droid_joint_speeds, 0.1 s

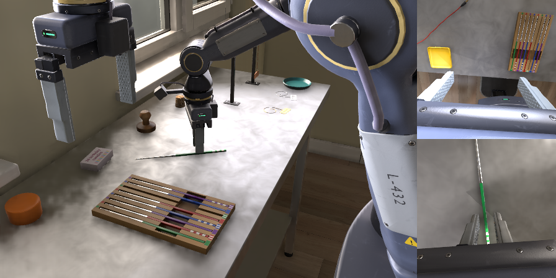R joints -3 44 -1 79 -22 60 -23, 558 -213 25, 0 0 -100, 59 -81 0, 24. L joints -16 22 0 63 -19 100 13, 484 208 308, 0 0 -100, 0 -100 0, 110. Torso joints 421. Camera 174 555 513, 37 -79 -48, -91 -42 1

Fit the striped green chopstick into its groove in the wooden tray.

[0.02, 0.05, 0.00, 0.01, -0.01, -0.07, -0.01, 0.78, 0.00, 0.00, 0.00, 0.00, 0.00, 0.00, 0.00, 0.00, 0.000]
